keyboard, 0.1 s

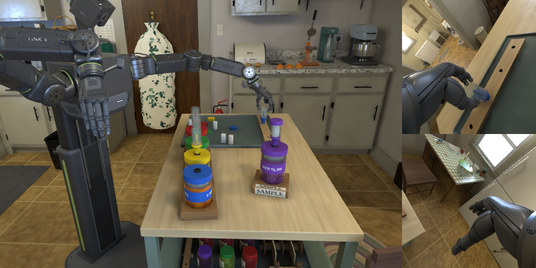R -248 261 688, 0 100 0, 32 0 -95, 81, tips 13 -10 103, 18 89 104, 3 90 105, -11 90 102, -24 88 86. L 314 487 1446, 0 100 0, -88 0 48, 37, tips 13 -14 104, 20 -65 105, 5 -63 105, -8 -33 56, -18 -33 50. Base. Camera 1447, -1 39 92, 100 2 0

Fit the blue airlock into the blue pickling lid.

L> x7 thumb 0 -1 0 index 0 1 0 middle 0 1 0
